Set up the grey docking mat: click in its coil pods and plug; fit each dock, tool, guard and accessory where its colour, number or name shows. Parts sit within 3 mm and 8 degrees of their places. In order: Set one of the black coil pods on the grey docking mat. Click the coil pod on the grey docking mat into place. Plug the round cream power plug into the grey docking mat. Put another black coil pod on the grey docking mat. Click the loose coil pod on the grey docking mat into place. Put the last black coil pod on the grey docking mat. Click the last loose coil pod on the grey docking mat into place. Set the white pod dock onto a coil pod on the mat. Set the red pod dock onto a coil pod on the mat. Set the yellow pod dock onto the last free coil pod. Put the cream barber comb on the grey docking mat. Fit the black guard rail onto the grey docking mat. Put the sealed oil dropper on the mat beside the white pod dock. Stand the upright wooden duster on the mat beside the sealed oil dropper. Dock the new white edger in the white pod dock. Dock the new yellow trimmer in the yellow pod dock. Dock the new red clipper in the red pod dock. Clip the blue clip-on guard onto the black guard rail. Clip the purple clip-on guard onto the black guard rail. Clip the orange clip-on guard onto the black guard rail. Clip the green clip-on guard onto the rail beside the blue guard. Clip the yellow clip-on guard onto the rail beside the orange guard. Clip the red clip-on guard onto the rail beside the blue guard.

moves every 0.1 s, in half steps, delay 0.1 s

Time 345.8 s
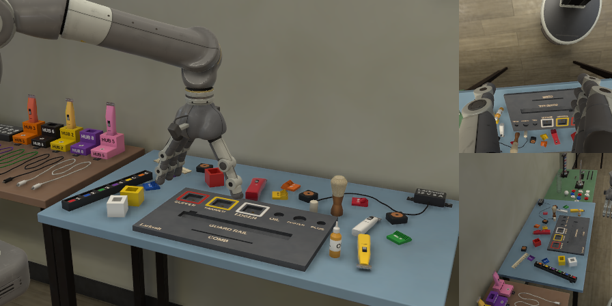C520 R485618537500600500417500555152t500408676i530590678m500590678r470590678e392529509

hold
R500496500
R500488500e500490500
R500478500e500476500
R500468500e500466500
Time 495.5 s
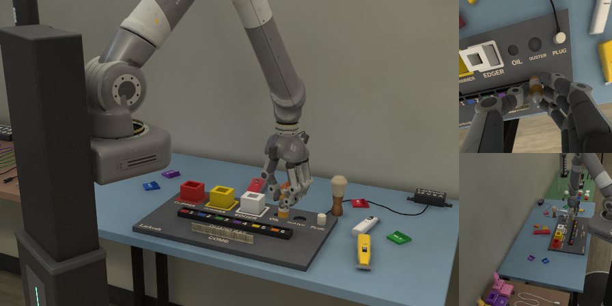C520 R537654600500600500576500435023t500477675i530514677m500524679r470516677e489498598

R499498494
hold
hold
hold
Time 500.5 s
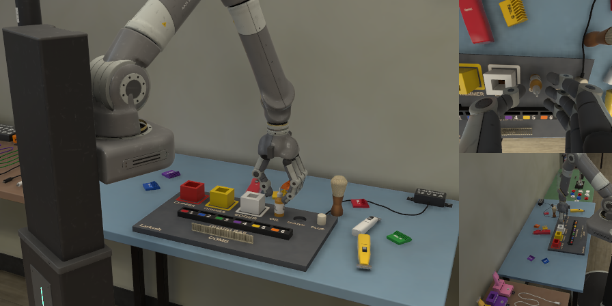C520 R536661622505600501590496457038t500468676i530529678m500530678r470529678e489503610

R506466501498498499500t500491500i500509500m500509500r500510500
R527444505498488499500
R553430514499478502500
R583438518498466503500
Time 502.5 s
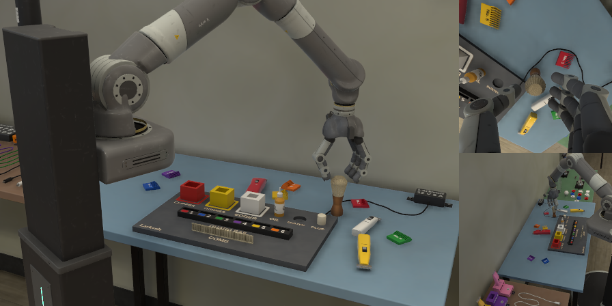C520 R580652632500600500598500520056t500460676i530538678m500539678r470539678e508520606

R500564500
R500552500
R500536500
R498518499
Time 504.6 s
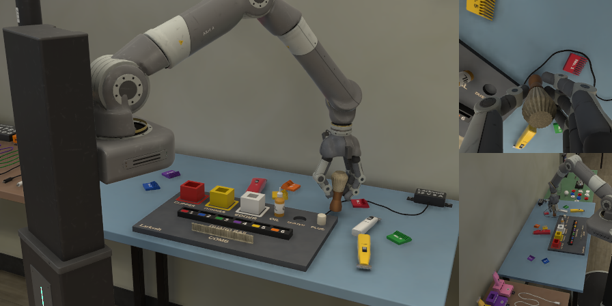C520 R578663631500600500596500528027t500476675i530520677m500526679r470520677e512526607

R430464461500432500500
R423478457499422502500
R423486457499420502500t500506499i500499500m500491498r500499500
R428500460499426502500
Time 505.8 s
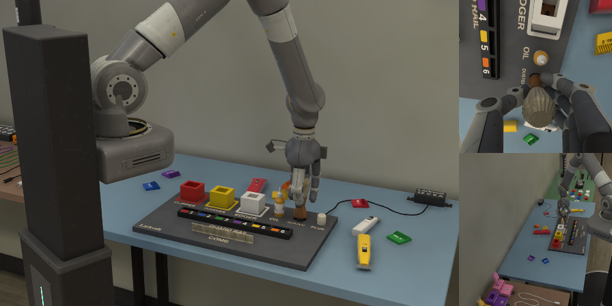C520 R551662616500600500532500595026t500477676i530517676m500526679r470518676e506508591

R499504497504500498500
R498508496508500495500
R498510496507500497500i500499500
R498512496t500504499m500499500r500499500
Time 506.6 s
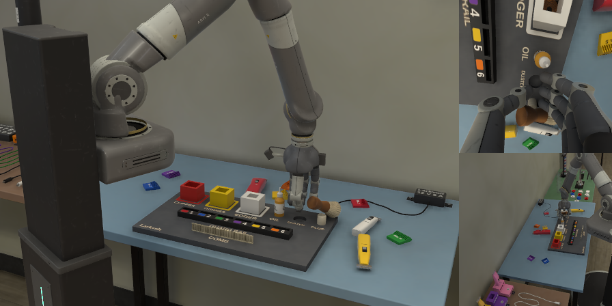C520 R550666615502600504532496595010t500484674i530517677m500517677r470518677e509510589

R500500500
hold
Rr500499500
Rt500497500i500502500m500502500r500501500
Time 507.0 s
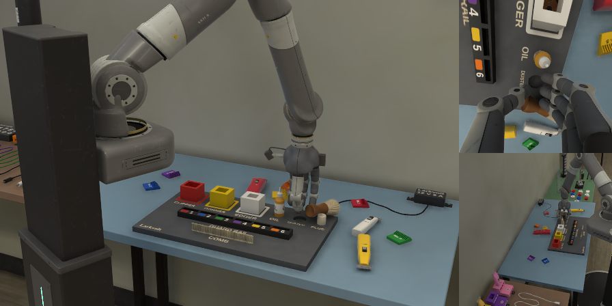C520 R550666615502600504532496595016t500480675i530519678m500519678r470519678e509510589

Rt500489501i500510500m500510501r500511500
Rt500481500i500519500m500518500r500522499
Rt500483500i500517500m500517500r500519500
Rr500510500
Rr500502500
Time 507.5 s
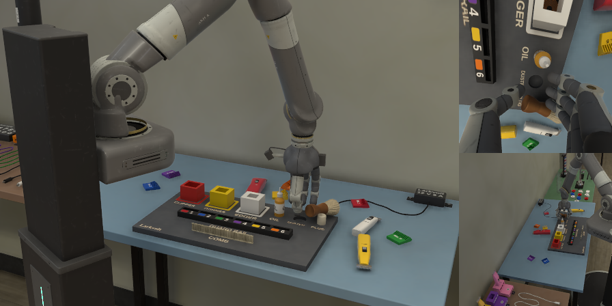C520 R550666615502600504532496595046t500465676i530534678m500534678r470537678e509510589

hold
hold
R500484500t500499500
R500466500
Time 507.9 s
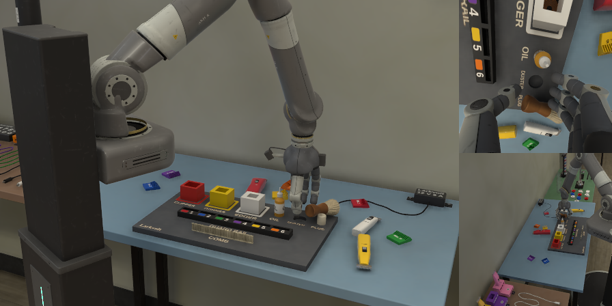C520 R550666615502600504532496595055t500460676i530538678m500539678r470539678e509510589

R500460500
R500464500
R500478500
hold
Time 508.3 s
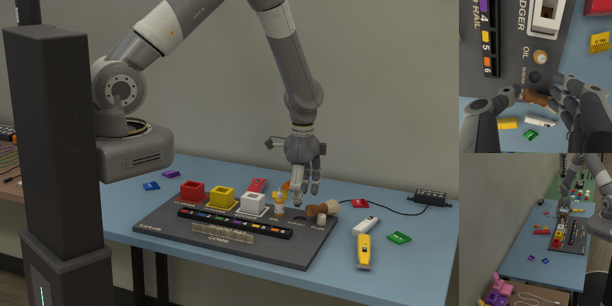C520 R550658615502600504532496595056t500459676i530538678m500539678r470539678e505505587

hold
hold
R504490500500494500500
R511480502497482501500
R526482504496458502500
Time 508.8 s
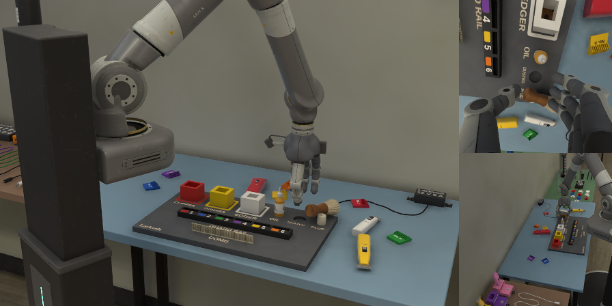C520 R550657615502600504530496595056t500459676i530538678m500539678r470539678e504504586

R540490508494436506500
R549496509493424507500
R550498510494418506500
R549502509496420507500
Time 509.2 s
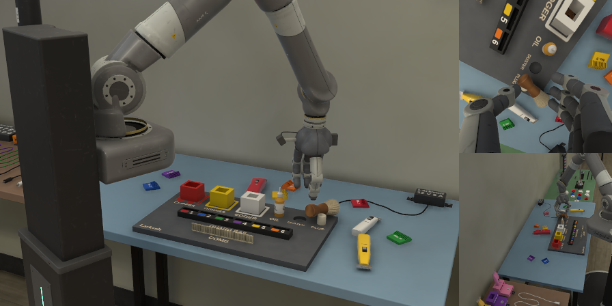C520 R558654616498600499486500599056t500459676i530538678m500539678r470539678e509507583

R542506507498428508500
R529512506499450506500
R517514503498472503500
R506508501
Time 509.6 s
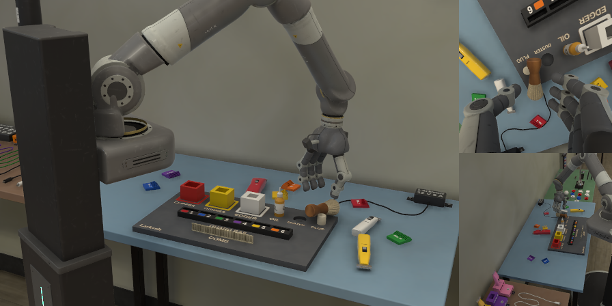C520 R567655618493600495438500579056t500459676i530538678m500539678r470539678e516516580

R502502501500498500500
hold
hold
R498512499502502497500t500502500i500499500m500499500r500499500
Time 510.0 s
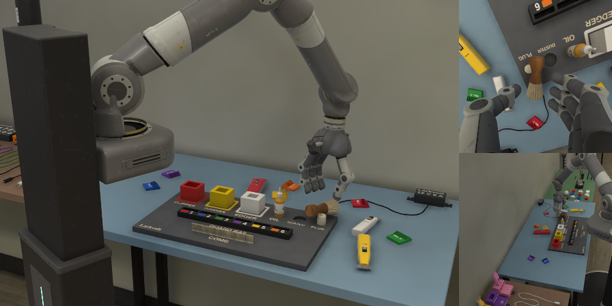C520 R568657618493600494434500575056t500459676i530538678m500539678r470539678e517518581

R498526499t500505500i500497500m500498500r500498500
R498544499501502498500t500501500i500499500m500499500r500499500
R500552500t500504500i500497500m500497500r500497500
R499546502t500499500i500499500m500499500r500499500
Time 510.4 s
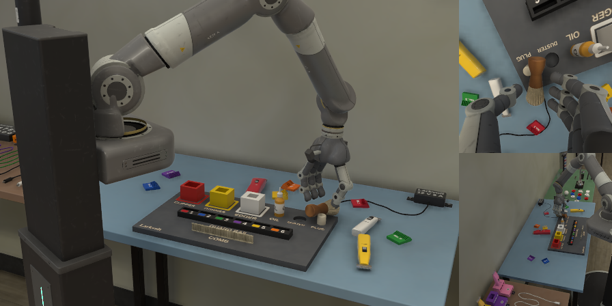C520 R568664618494600495436500576052t500462676i530537678m500537678r470538678e519520581

R502532501501500498500i500500499
R500516500i500501500
hold
R498500499
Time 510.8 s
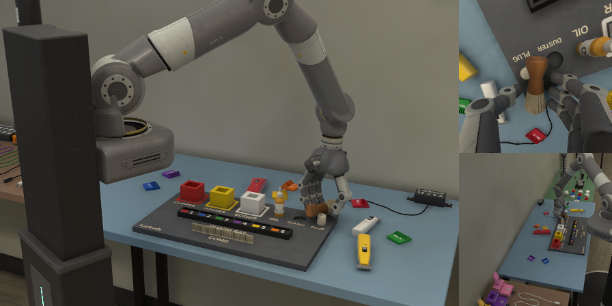C520 R568670618495600495436500576052t500461676i530536678m500536678r470537678e521525583

hold
Rt500504500i500496500m500496500r500496500
Rt500512500i500488500m500488500r500488500
Rt500512500i500488500m500488500r500488500
Rt500512500i500488500m500488500r500488500
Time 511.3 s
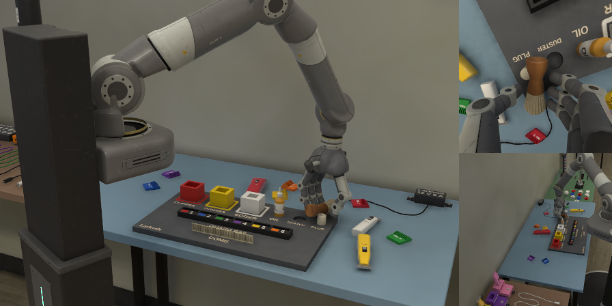C520 R568670618495600495436500576044t500465676i530532678m500532678r470532678e521525583

Rt500501500i500499500m500499500r500499500
Rt500506498i500498499m500498499r500498499
Rt500512496i500496498m500496498r500495498
Rt500514495i500494498m500494498r500493498
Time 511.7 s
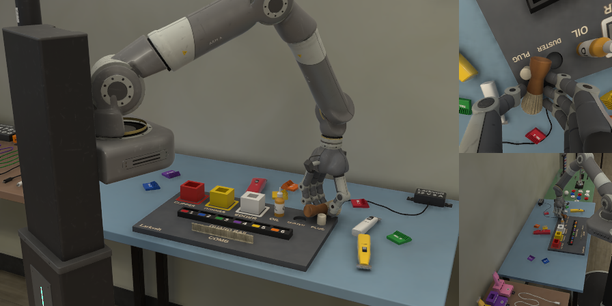C520 R568670618495600495436500576031t500471676i530526678m500525678r470526678e521525583

R500498500m500494498r500493498
R500484500t500514496i500492498m500492498r500491498
R499468497502506501500
R493454489507530500500
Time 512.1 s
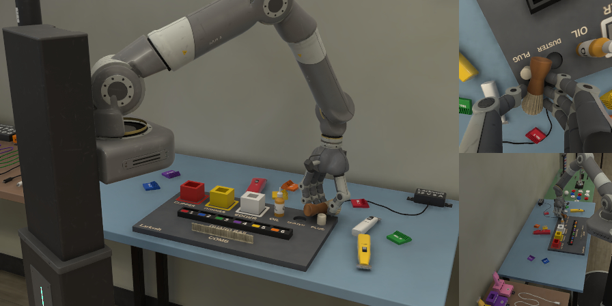C520 R568669618495600495436500576028t500473675i530525678m500525678r470526678e521524582

R487448480514554499500
R481460474518570504500
R481480470521578508500
R481492470522580514500
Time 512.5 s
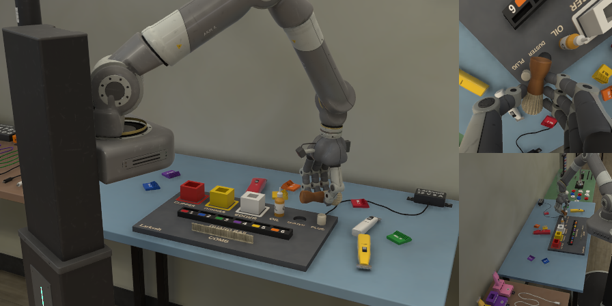C520 R565659614495600506467492594028t500473676i530524678m500524678r470525678e516515574

R481496470523580516500
R479496469522578521500
R479498469520578524500
R481498470520576529500
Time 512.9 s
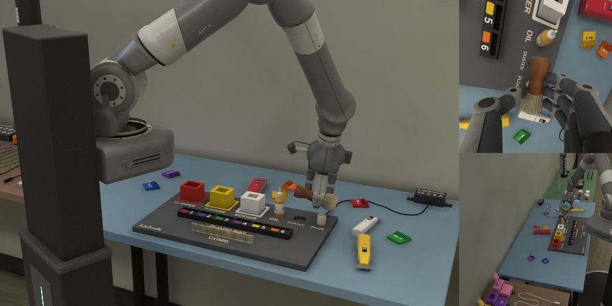C520 R561657608493596527529476593028t500473676i530524678m500524678r470525678e515512559

R480498471521574531500
R478498470520572536500
R479498469521570539500
R480498471520570543500
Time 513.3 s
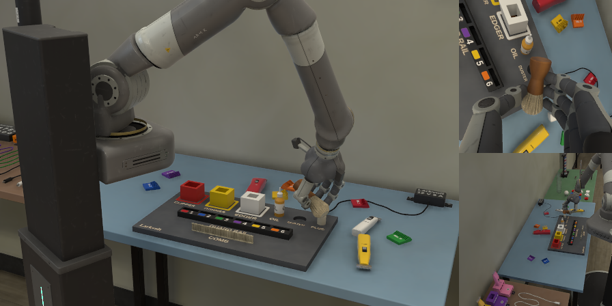C520 R556657602492589545580479556028t500473676i530524678m500524678r470525678e514513544

R481498470519568545500
R479500469519564549500
R480500471520562552500
R480498471520558555500
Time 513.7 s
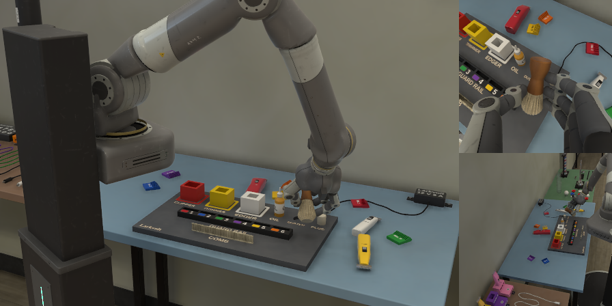C520 R552656596491578562600508505028t500473676i530524678m500524678r470525678e513517532

R480498471519556556500
R480498471519554561500
R480500471520550564500
R480500471518546565500
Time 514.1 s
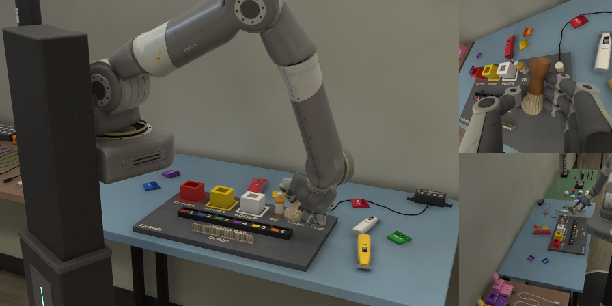C520 R548655589490563577580551468028t500473676i530524678m500524678r470525678e513522525

R480500471517544567500t500514495i500494498r500491497
R479500473518540570500
R480500471519536573500
R480500471518532574500
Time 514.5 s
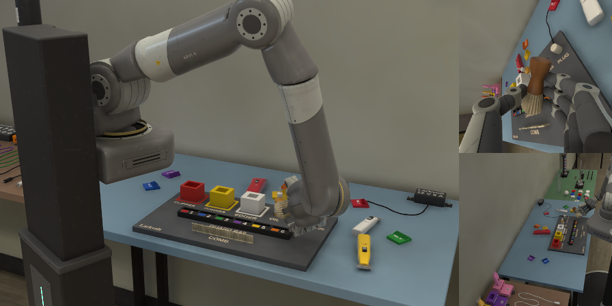C520 R543655583490547588528586458028t500473676i530524678m500524678r470525678e516530520

R479500473517530576500
R481500474517526576500
R481500474518522577500
R479500473519518580500
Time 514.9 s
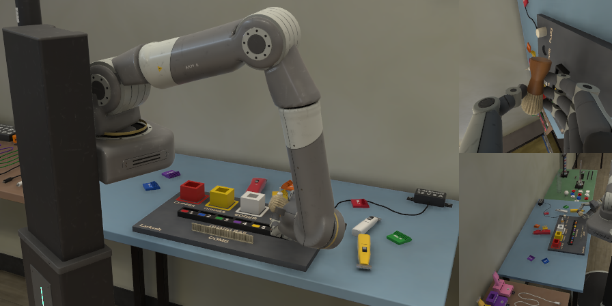C520 R539654577490528595466589470028t500473676i530524678m500524678r470525678e519540518

R479500473519514580500
R481500474519510580500
R481500474518506582500
R480504476517502579500
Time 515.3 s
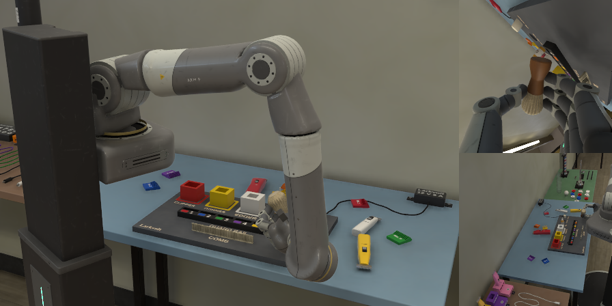C520 R534654571490508599417554487028t500473676i530524678m500524678r470525678e521552516

R480512479518498574500
R486530484514498553500
R492546490508498529500
R496542495503500511500
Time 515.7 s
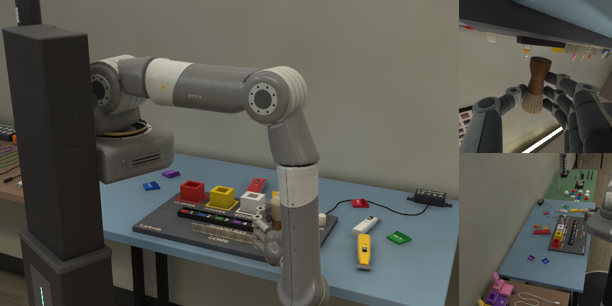C520 R531657566490491599401504490028t500473676i530524678m500524678r470525678e522567514

R500526500501500503500
R499512502
hold
hold
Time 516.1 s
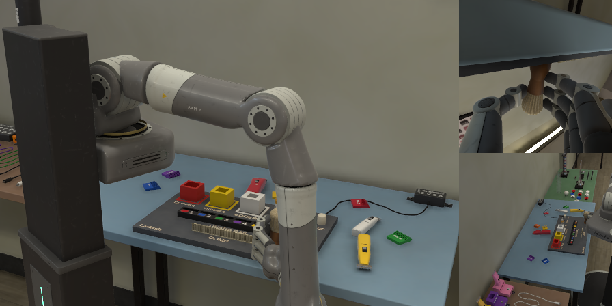C520 R530663565490489599401499490028t500473676i530524678m500524678r470525678e522575513

R500500500499500494500
R500500500499500490500
R500500500499500490500
R500500500500500488500
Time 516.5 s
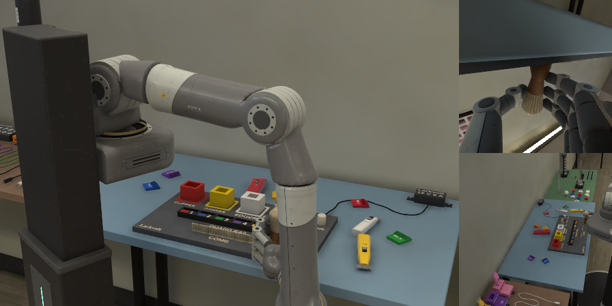C520 R530663566490490599401502490028t500473676i530525678m500525678r470525678e522574513

R500500500500500488500
R500500500501498491500
hold
hold
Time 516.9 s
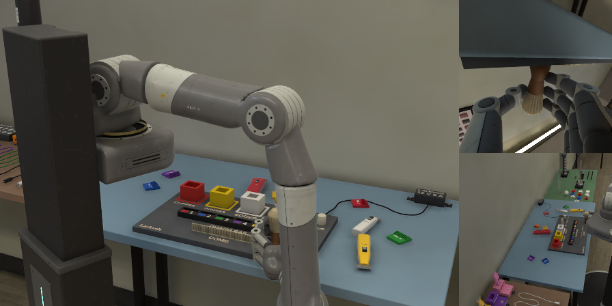C520 R530663565488490599401510489028t500473676i530524678m500525678r470525678e521574512

hold
Rt500507498i500497500m500496499r500495499
Rt500499500i500499500m500499500r500499500
Rt500499500i500501500m500502500r500502500
Rt500498500i500503500m500503500r500503500
Rt500497500i500505500m500504500r500504500
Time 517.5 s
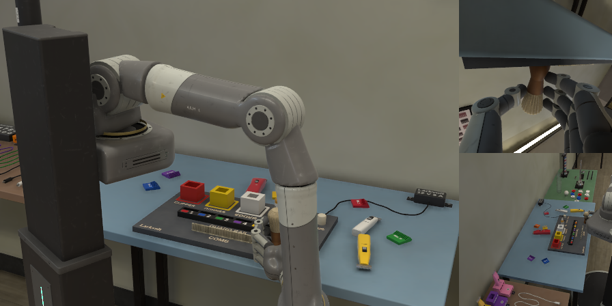C520 R530663565488490599401511489032t500471676i530525678m500526678r470527678e521574512

Rt500492500i500508500m500508500r500508500
Rt500489500i500511500m500511500r500510500
hold
hold
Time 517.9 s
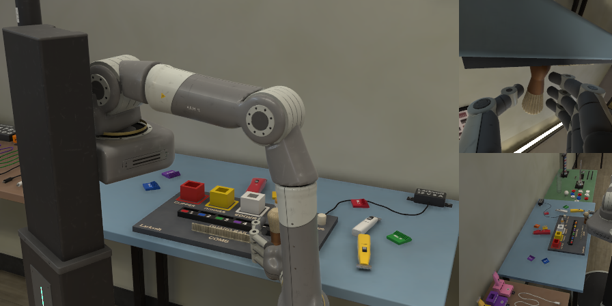C520 R530663565488490599401511489049t500463676i530535678m500535678r470536679e521574512

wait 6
R500498500
R500500493
R504502479
R504492463
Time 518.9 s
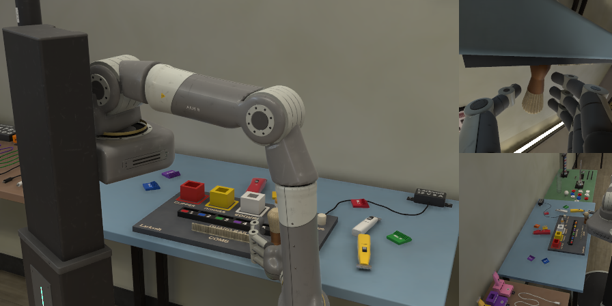C520 R530663565488490599401511489056t500459676i530538678m500538678r470538679e521574512

R505474449
R505454458493500493500
R501438484481500486500
R499432506472500480500
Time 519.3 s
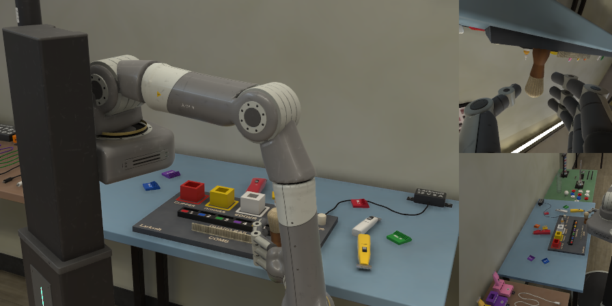C520 R531658555488493599401512489056t500459676i530538678m500538678r470538679e518568507

R499442513460498473500e514358577
R499456513451494470500
R499464516447492467500
R498468518447488467500
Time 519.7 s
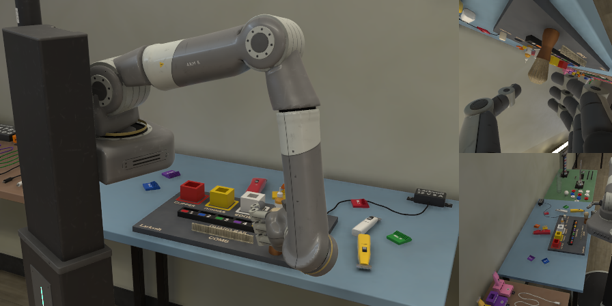C520 R531646557489524596405527482056t500459676i530538678m500538678r470538679e520538523

R497470517446486469500
R498472518445484471500
R497472520446480474500
R497472520446478474500
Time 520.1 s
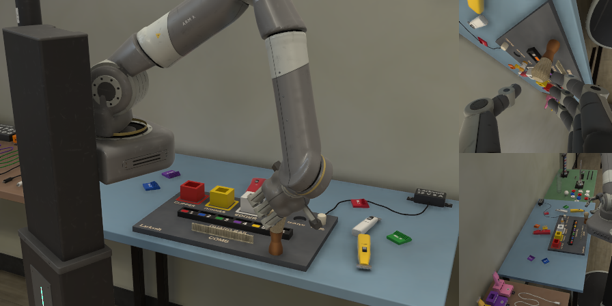C520 R531640561491563577417538460056t500459676i530538678m500538678r470538679e512510548

R497474520446476476500e402408578
R497476520446476481500e394418550
R498478518444474484500e397434538
R497480520445474487500e409452533
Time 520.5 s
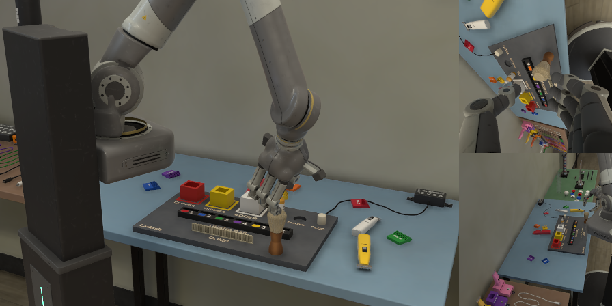C520 R530635564495590544432529432056t500459676i530538678m500539678r470538679e491489566

R500498519449476487500e442474542
R501526517456478492500e486500557
R503540511467482496500e514516553
R503540507e528518531
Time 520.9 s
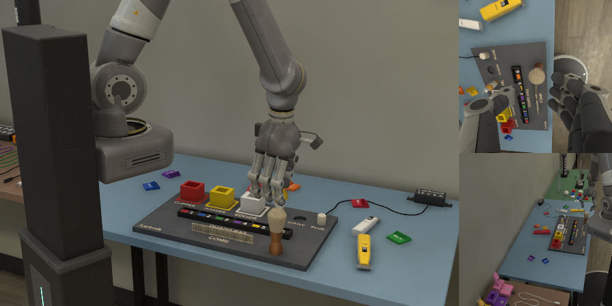C520 R530635567499600507448506415056t500459676i530538678m500539678r470538679e478483575

R500528500496498500500e524514510
hold
R498504499
hold
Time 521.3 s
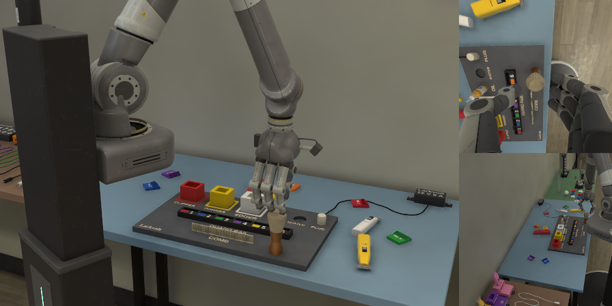C520 R530641568500600500452500412056t500459676i530538678m500539678r470538679e482486579

R500500500
R500508500
R500522500
R500540500
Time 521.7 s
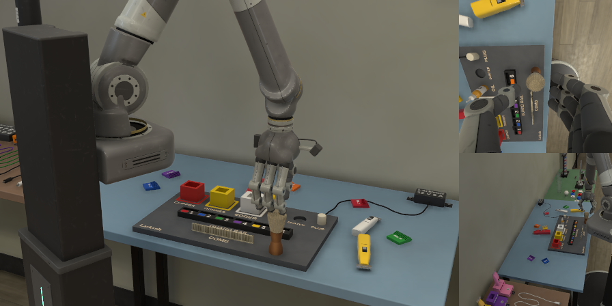C520 R530642568500600500452500412056t500459676i530538678m500539678r470538679e483486579

R500554500
R500562500
R500564500
R500558500
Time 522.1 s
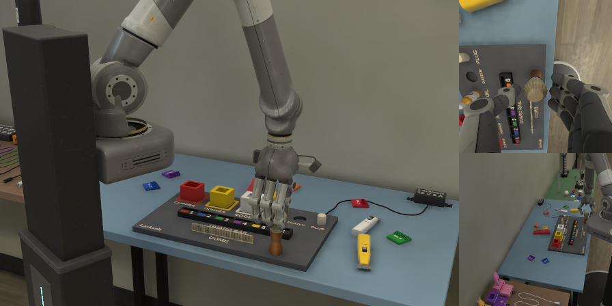C520 R530653568500600500452500412056t500459676i530538678m500539678r470538679e494493579

R500544500
R499526502
R499510502
hold
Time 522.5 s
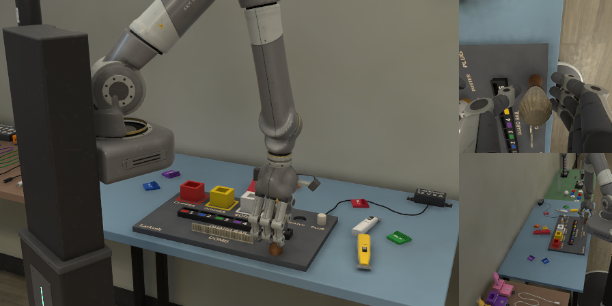C520 R530664568500600500452500412056t500459676i530538678m500539678r470538679e503500576

hold
Rt500509500i500491500m500491500r500491500
Rt500512500i500488500m500488500r500487500
Rt500512500i500488500m500488500r500487500
